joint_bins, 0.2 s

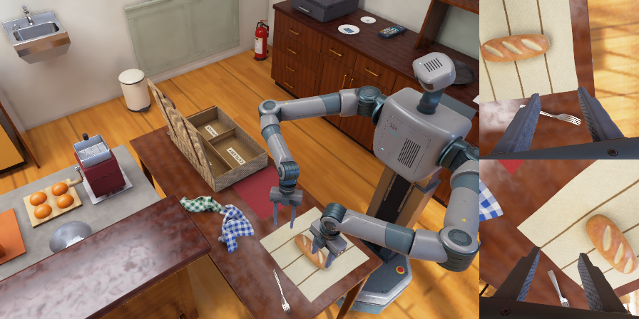R joints 80 39 -90 109 74 -70 29, 622 -124 131, 20 23 -95, -67 74 3, 59. L joints 96 27 -98 91 -85 84 -116, 648 113 217, 0 0 -100, 0 100 0, 57. Torso joints 792. Base. Camera 1257 481 1403, -39 -58 -71, -82 58 -1

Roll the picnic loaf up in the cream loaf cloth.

131 120 125 118 130 118 148 114 121 126 125 120 122 122 123 110 129 128 128 128
